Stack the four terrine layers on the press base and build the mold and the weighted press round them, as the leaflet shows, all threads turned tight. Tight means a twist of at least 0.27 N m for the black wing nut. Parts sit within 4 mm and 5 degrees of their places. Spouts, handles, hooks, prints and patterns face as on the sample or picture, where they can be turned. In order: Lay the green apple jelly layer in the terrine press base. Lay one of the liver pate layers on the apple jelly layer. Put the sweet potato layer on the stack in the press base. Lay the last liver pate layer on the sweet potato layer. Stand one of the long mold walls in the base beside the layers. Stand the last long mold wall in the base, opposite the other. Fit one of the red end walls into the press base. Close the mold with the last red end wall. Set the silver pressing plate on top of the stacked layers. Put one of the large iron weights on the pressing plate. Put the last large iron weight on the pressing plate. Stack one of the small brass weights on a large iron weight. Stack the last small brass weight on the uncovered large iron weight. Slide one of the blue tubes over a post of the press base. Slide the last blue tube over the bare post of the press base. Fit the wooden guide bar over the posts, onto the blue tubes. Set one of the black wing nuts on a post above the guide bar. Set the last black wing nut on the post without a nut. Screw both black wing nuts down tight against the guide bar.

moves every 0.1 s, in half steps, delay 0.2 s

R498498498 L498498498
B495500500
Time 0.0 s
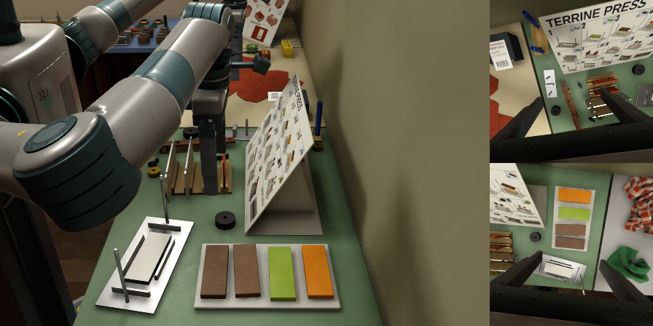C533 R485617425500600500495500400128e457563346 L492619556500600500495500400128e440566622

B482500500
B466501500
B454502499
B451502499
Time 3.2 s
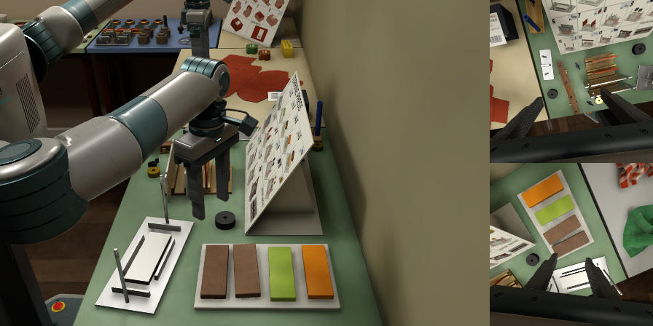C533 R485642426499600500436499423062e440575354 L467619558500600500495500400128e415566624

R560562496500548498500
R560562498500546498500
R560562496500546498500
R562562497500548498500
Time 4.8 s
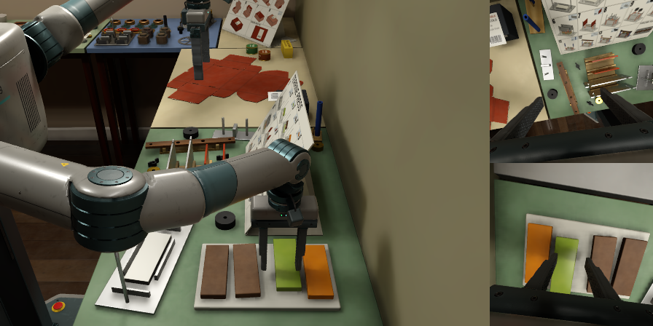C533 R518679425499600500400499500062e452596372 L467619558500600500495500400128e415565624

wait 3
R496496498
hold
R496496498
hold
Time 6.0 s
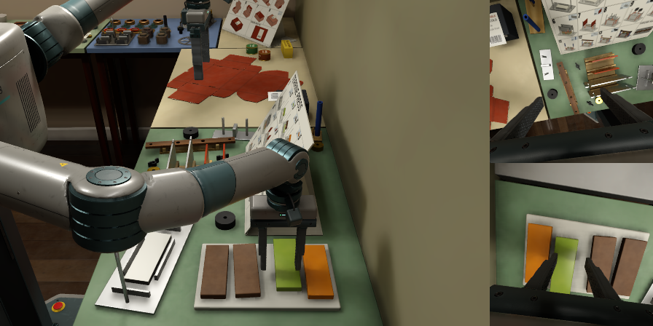C533 R519677424500600500400500500062e452595372 L467619558500600500495500400128e415565624

hold
R502506498
hold
hold
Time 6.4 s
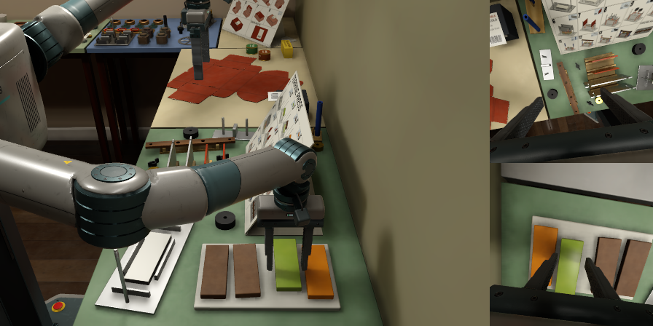C533 R521678424500600500400500500062e453596374 L467619558500600500495500400128e415565624

hold
R520496499501500484500
R542494500501500468500
R558490500500500454500
R562488499500500452500
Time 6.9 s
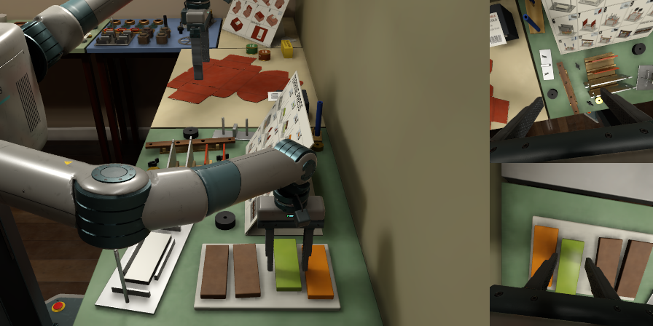C533 R524678424507600500400507500062e452596372 L467619558500600500495500400128e415565624

R564488497500500450500
R560490498500500454500
R540500498501500466500
R520510499
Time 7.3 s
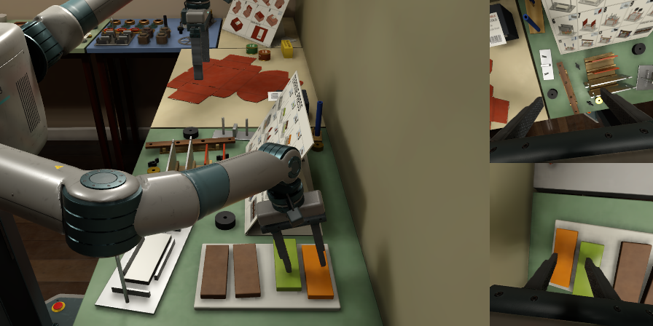C533 R534677424532595499405532500062e450596367 L467619558500600500495500400128e415565624

R500512500
R492508498
R488506498
R486504499
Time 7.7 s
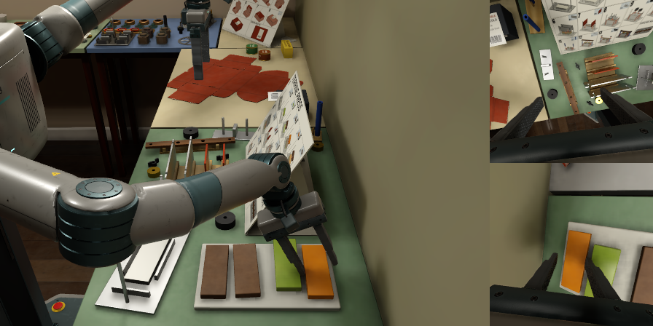C533 R538678424543591500409543500062e449597366 L467619558500600500495500400128e415565624

R490492498
R492482498500500504500 L498498498
R478486499501500516500
R456496498501500532500
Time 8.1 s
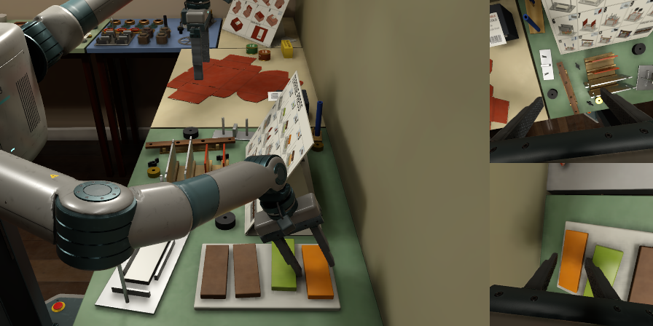C533 R536678424542591500409542500062e449597365 L467619558500600500495500400128e415565624

R438508501500500542500
R432510501500500548500
R430512501500500550500
R434510499500500548500
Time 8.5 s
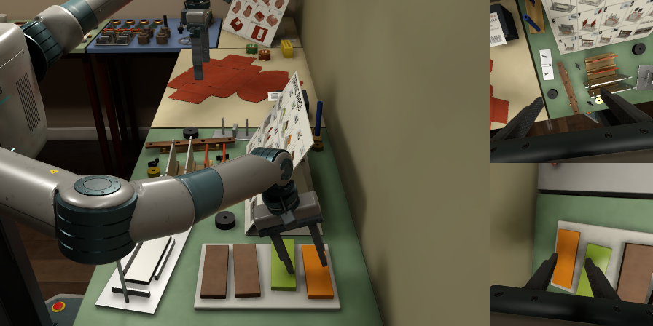C533 R529678424526597500403526500062e451596368 L467619558500600500495500400128e415565624

R452506500501500532500
R474500499501500516500
R490498498
hold
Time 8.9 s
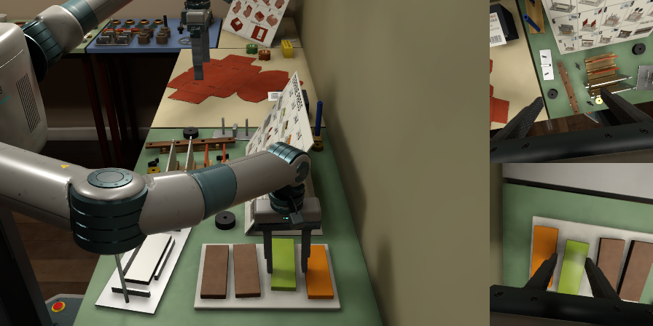C533 R520680424501600500400501500062e452597372 L467619558500600500495500400128e415565624

hold
R500512498
R500524498
R498528498
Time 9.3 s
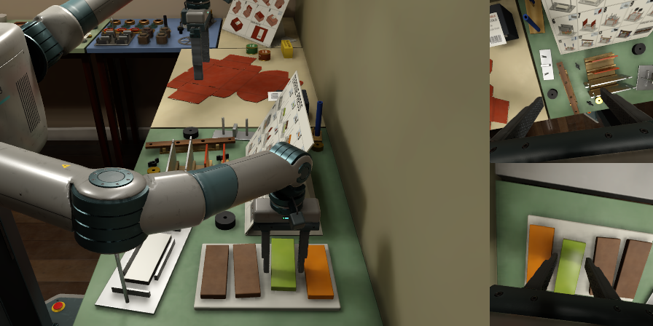C533 R519680424500600500400500500062e453597372 L467619558500600500495500400128e415565624

R498520498
hold
hold
hold
